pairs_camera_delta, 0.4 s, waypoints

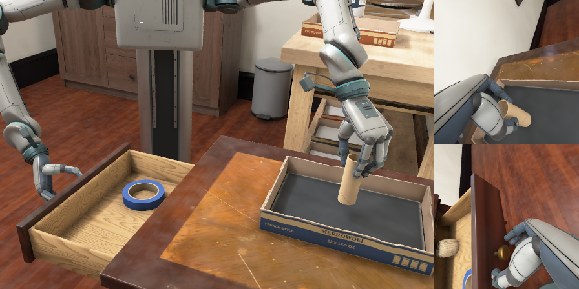R -373 120 1068, 95 30 -1, -29 92 -26, 63, tips 15 8 122, 21 86 123, 4 87 123, -13 87 119, -28 88 105. L 269 45 803, -5 88 46, -44 -44 79, 27, tips 15 -21 122, 21 -62 123, 4 -65 123, -12 -57 120, -27 -59 108. Camera 658, 5 -88 -46

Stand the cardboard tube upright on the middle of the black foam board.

R: position x=+0 y=+0 z=+0 rotation rx=+0.0 ry=+0.0 rz=+0.0 grip=+1 thumb thumb_x=+0 thumb_y=-1 thumb_z=+0 index index_x=+0 index_y=+1 index_z=+0 middle middle_x=+0 middle_y=+0 middle_z=+0 ring ring_x=+0 ring_y=+0 ring_z=+0 little little_x=+0 little_y=+0 little_z=+0 | L: position x=+0 y=+11 z=+6 rotation rx=-0.3 ry=+0.1 rz=-0.2 grip=-15 thumb thumb_x=+1 thumb_y=-12 thumb_z=-2 index index_x=-1 index_y=+7 index_z=-1 middle middle_x=+0 middle_y=+4 middle_z=-2 ring ring_x=+0 ring_y=+0 ring_z=+0 little little_x=+0 little_y=-1 little_z=+0
